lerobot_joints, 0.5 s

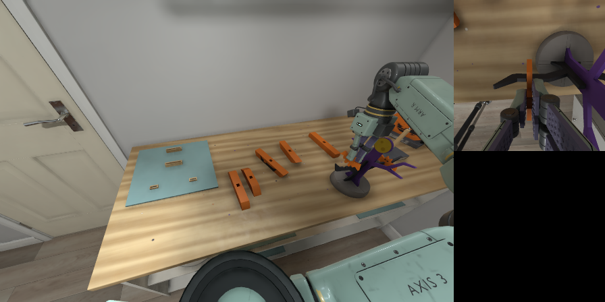R joints 71 109 -85 73 -75 108 -17, 691 -330 183, -13 -5 -99, 36 -93 0, 5. Torso joints 615. Base. Head 12 43. Camera 237 17 550, 71 16 -68, 21 -98 0
{"j1.pos": 71.3, "j2.pos": 109.0, "j3.pos": -84.9, "j4.pos": 73.2, "j5.pos": -75.5, "j6.pos": 107.7, "j7.pos": -17.2, "grip.pos": 5, "t1.pos": 615.1, "forward.pos": 0.0, "left.pos": 0.0, "turn_left.pos": 0.0, "pan.pos": 12.3, "tilt.pos": 43.0}

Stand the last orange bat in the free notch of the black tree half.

{"j1.pos": 71.5, "j2.pos": 108.7, "j3.pos": -85.1, "j4.pos": 73.7, "j5.pos": -75.6, "j6.pos": 107.2, "j7.pos": -16.5, "grip.pos": 0, "t1.pos": 615.1, "forward.pos": 0.0, "left.pos": -0.2, "turn_left.pos": 0.0, "pan.pos": 12.4, "tilt.pos": 43.0}
